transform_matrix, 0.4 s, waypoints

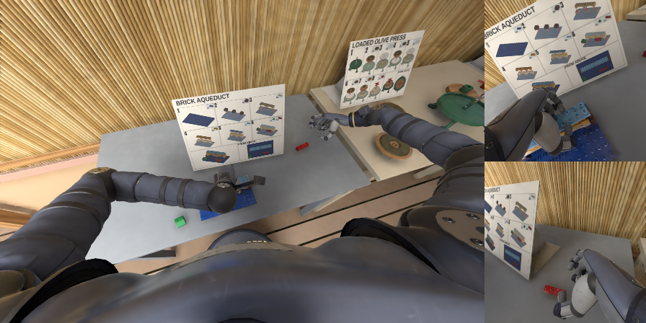R 533 -391 829, -21 62 -76, 95 33 0, 28, tips 16 17 106, 16 77 107, 6 44 74, -10 40 66, -21 39 59. L 355 -21 811, 4 -23 -97, -99 -16 0, 16, tips 19 -25 107, 18 -67 108, 6 -45 63, -10 -43 56, -22 -42 51. Base. Head -8 60. Camera 116 -10 1386, 50 -7 -87, -14 -99 0
right matrix: -0.245 0.946 -0.214 0.533 0.714 0.325 0.620 -0.391 0.656 -0.001 -0.755 0.829; gripper: 0.028; thumb: 0.016 0.017 0.106; index: 0.016 0.077 0.107; middle: 0.006 0.044 0.074; ring: -0.010 0.040 0.066; little: -0.021 0.039 0.059
left matrix: 0.156 -0.987 0.037 0.355 -0.959 -0.160 -0.234 -0.021 0.237 0.002 -0.972 0.811; gripper: 0.016; thumb: 0.019 -0.025 0.107; index: 0.018 -0.067 0.108; middle: 0.006 -0.045 0.063; ring: -0.010 -0.043 0.056; little: -0.022 -0.042 0.051
base: 0.000 0.000 0.000
head: -0.139 1.047

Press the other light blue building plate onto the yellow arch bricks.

right matrix: -0.245 0.946 -0.213 0.533 0.715 0.324 0.620 -0.391 0.655 0.000 -0.755 0.828; gripper: 0.029; ring: -0.010 0.041 0.065
left matrix: 0.140 -0.990 0.032 0.354 -0.961 -0.143 -0.235 -0.016 0.237 0.002 -0.972 0.809; gripper: 0.001; thumb: 0.018 -0.032 0.104; index: 0.019 -0.058 0.105; ring: -0.010 -0.043 0.057; little: -0.022 -0.042 0.050
head: -0.139 1.046
